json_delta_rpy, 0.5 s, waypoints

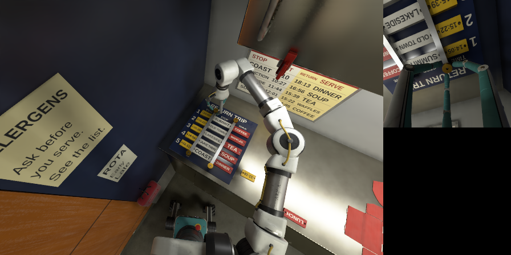R 731 -86 49, 0 0 -100, 97 25 0, 33, tips 0 -23 200, 20 12 199, -20 11 199. Base. Camera 219 1 818, 45 5 -89, 10 -99 0

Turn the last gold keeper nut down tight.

{"arm": {"position": {"x": 0.0, "y": 0.1, "z": 0.1}, "rotation": {"roll": 0.0, "pitch": 0.0, "yaw": -0.1}, "grip": 0.05, "thumb": {"thumb_x": 0.0, "thumb_y": 13.3, "thumb_z": -2.2}, "index": {"index_x": -10.6, "index_y": -6.6, "index_z": -2.2}, "middle": {"middle_x": 10.8, "middle_y": -5.9, "middle_z": -2.1}}}
